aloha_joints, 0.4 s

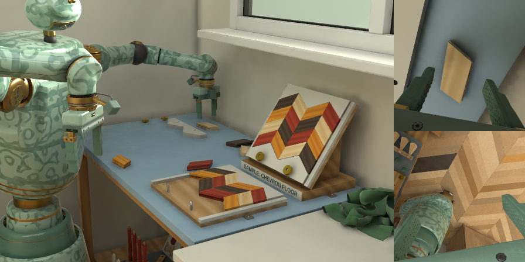R joints -4 115 21 118 142 -98 64, 417 -382 215, 0 0 -100, 0 -100 0, 110. L joints 94 84 -93 68 122 -93 -24, 426 655 56, 1 -1 -100, 59 81 0, 66. Torso joints 232. Base. Camera 983 -1420 628, -27 92 -29, 96 28 0
[1.641, 1.466, -1.626, 1.189, 2.130, -1.631, -0.428, 0.60, -0.062, 2.003, 0.359, 2.061, 2.479, -1.705, 1.117, 1.00, 0.232, 0.000, 0.000, 0.000]

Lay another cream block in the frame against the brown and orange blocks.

[1.600, 1.443, -1.640, 1.180, 2.115, -1.563, -0.422, 0.60, -0.065, 2.005, 0.360, 2.060, 2.479, -1.703, 1.116, 1.00, 0.232, 0.000, 0.000, 0.000]
